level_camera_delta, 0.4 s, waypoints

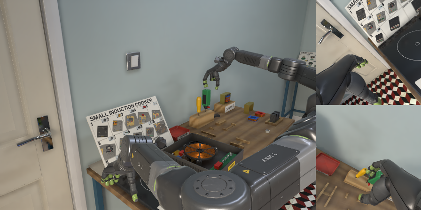R 309 341 1341, -2 100 -1, -64 -1 77, 60, tips 15 9 125, 24 84 125, 7 84 126, -10 40 66, -21 39 60. L -118 493 627, 0 100 1, 66 1 -75, 96, tips 15 12 123, 21 -106 124, 4 -106 125, -13 -107 122, -28 -104 102. Base. Camera 627, -1 32 95, 100 2 0

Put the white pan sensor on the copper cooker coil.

R502504507499500500501t501499500m500500500r500500500l500500500 L502499506499500500500 B500500499
